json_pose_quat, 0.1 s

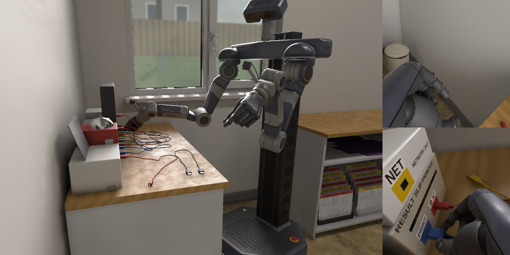R 575 -554 800, 69 -24 -68, -38 -92 -7, 4, tips 14 33 124, 16 59 126, 7 45 63, -10 43 56, -22 42 51. L 526 266 995, 56 -47 -68, -65 -76 -1, 18, tips 15 -24 124, 15 -71 125, 6 -43 74, -10 -40 66, -21 -39 60. Base. Camera 1094 874 1175, -56 -80 -23, -82 58 0
{"right": {"position": [0.575, -0.554, 0.800], "rotation": [0.046, 0.896, -0.194, 0.396], "gripper": 0.004, "thumb": [0.014, 0.033, 0.124], "index": [0.016, 0.059, 0.126], "middle": [0.007, 0.045, 0.063], "ring": [-0.010, 0.043, 0.056], "little": [-0.022, 0.042, 0.051]}, "left": {"position": [0.526, 0.266, 0.995], "rotation": [0.134, 0.861, -0.317, 0.374], "gripper": 0.018, "thumb": [0.015, -0.024, 0.124], "index": [0.015, -0.071, 0.125], "middle": [0.006, -0.043, 0.074], "ring": [-0.010, -0.040, 0.066], "little": [-0.021, -0.039, 0.060]}, "base": [0.000, 0.000, 0.000]}

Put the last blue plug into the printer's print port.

{"right": {"position": [0.579, -0.554, 0.800], "rotation": [0.025, 0.892, -0.212, 0.397], "gripper": 0.000, "thumb": [0.019, 0.064, 0.110], "index": [0.022, 0.028, 0.110], "middle": [0.007, 0.044, 0.064], "little": [-0.021, 0.041, 0.051]}, "left": {"rotation": [0.134, 0.861, -0.318, 0.374], "gripper": 0.019, "middle": [0.006, -0.044, 0.074], "ring": [-0.010, -0.040, 0.065]}}
